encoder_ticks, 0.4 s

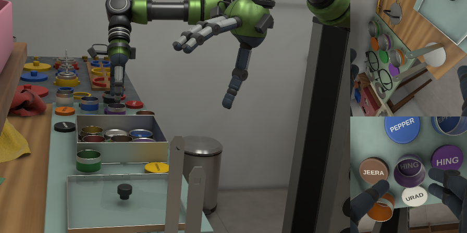R joints 12 -1 88 40 -92 82, 450 -224 92, 0 1 -100, -8 -100 -1, 51, tips 0 -34 145, 12 34 147, -12 33 147. L joints 26 -23 138 0 -111 0, 369 360 286, 62 31 -72, -65 -31 -69, 126, tips 0 75 145, 12 -74 147, -12 -74 147. Torso joints 826. Base. Camera 605 1118 457, -23 -93 -30, -97 22 7
2181,2035,3047,2503,1001,2982,51,0,-34,145,12,34,147,-12,33,147,2339,1786,3613,2045,790,2050,126,0,75,145,12,-74,147,-12,-74,147,826,0,0,2048

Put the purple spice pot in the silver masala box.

2180,2042,3012,2498,1022,2964,56,0,-37,146,12,37,147,-12,36,147,2339,1786,3613,2045,790,2050,126,0,75,145,12,-74,147,-12,-74,147,826,0,0,2048
